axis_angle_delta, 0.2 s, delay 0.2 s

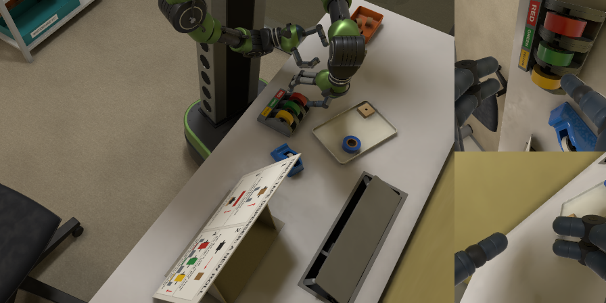R 292 46 142, 95 30 -1, 23 -77 -59, 39, tips 0 -29 130, 12 27 131, -12 27 131. L 373 -116 139, -57 -24 -78, 70 35 -62, 60, tips 0 39 146, 12 -39 146, -12 -37 146. Base. Camera 888 -790 1127, -42 33 -85, 61 79 0

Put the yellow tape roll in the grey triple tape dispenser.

right position: 0.0 0.0 0.0; rotation: -0.45 -0.89 -0.01 0.1; gripper: 3.9; thumb: 0.0 0.0 0.0; index: 0.0 0.0 0.0; middle: 0.0 0.0 0.0
left position: -1.0 3.2 3.0; rotation: 0.26 0.87 -0.41 0.4; gripper: 6.0; thumb: 0.0 0.0 0.0; index: 0.0 0.0 0.0
